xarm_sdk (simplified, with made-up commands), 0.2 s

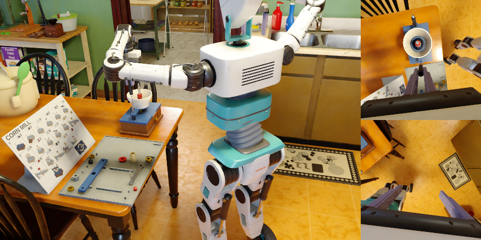R 364 -355 1215, 0 0 -100, 0 -100 0, 128. L 480 335 1064, 0 0 -100, -73 -68 0, 17. Base. Camera -1022 916 1732, 76 -43 -49, -51 -86 -3
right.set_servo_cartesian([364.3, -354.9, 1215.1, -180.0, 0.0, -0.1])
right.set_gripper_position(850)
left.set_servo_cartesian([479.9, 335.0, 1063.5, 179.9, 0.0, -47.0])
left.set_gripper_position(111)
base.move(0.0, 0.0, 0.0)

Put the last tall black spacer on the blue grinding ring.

right.set_servo_cartesian([364.2, -355.1, 1215.1, -180.0, 0.0, -0.1])
left.set_servo_cartesian([479.9, 335.0, 1049.5, 179.9, -0.2, -47.0])
left.set_gripper_position(0)
base.move(0.2, 0.0, 0.0)
